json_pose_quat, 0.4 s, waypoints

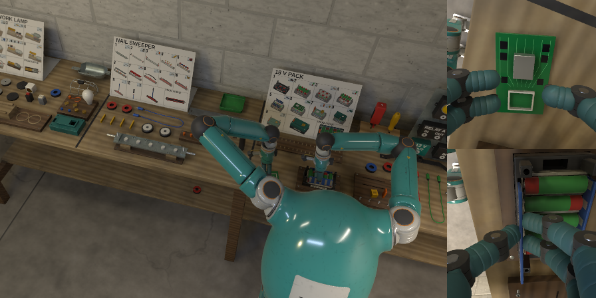R 350 27 90, 3 -13 -99, 100 3 3, 0, tips 0 -9 145, 12 8 146, -12 7 147. L 348 263 59, 0 -1 -100, 96 28 0, 33, tips 0 25 129, 12 -25 131, -12 -25 130. Base. Camera -785 262 1485, 64 11 -76, 23 -97 6
{"right": {"position": [0.350, 0.027, 0.090], "rotation": [0.056, 0.696, 0.715, -0.033], "gripper": 0.000, "thumb": [0.000, -0.009, 0.145], "index": [0.012, 0.008, 0.146], "middle": [-0.012, 0.007, 0.147]}, "left": {"position": [0.348, 0.263, 0.059], "rotation": [0.003, 0.600, 0.800, -0.004], "gripper": 0.033, "thumb": [0.000, 0.025, 0.129], "index": [0.012, -0.025, 0.131], "middle": [-0.012, -0.025, 0.130]}, "base": [0.000, 0.000, 0.000]}

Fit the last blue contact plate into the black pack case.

{"right": {"position": [0.352, 0.026, 0.085], "thumb": [0.000, -0.001, 0.142], "index": [0.012, 0.002, 0.144], "middle": [-0.012, 0.000, 0.144]}, "left": {"position": [0.347, 0.263, 0.059], "thumb": [0.000, 0.026, 0.129], "index": [0.012, -0.025, 0.130]}}
